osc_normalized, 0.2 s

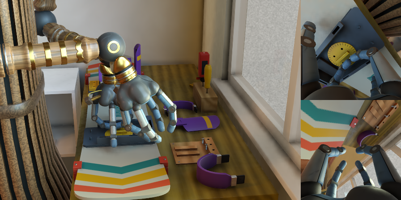R 374 -319 187, 46 -12 -88, 86 -21 47, 51, tips 0 -35 179, 35 0 179, 0 35 179, -35 0 179. L 238 -31 63, 0 0 -100, -100 -2 0, 3, tips 0 11 163, 131 0 169, 0 -12 164, -133 0 168. Base. Camera 264 -1424 743, 7 92 -38, 100 -8 -1

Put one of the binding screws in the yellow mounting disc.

[0.000, 0.000, 0.000, 0.000, 0.000, 0.000, 0.48, 0.000, 0.000, 0.000, 0.000, 0.000, 0.000, 0.000, 0.000, 0.000, 0.000, 0.000, 0.000, 0.000, 0.000, 0.000, 0.000, 0.000, 0.000, 0.94, 0.000, 0.012, 0.006, 0.000, 0.000, 0.000, 0.000, -0.013, 0.006, 0.006, 0.000, 0.012, 0.000, 0.000, 0.000]
